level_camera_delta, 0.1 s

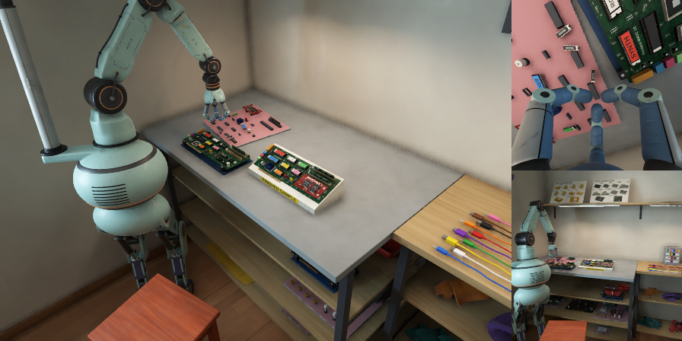R -218 735 1526, 0 100 0, -92 0 39, 15, tips 0 -16 132, 14 8 133, -13 8 132. Base. Camera 805, -3 55 83, 100 6 0

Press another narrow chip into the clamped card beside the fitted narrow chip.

R504500497500554500501t500500500i500500500m500500500 B500500500
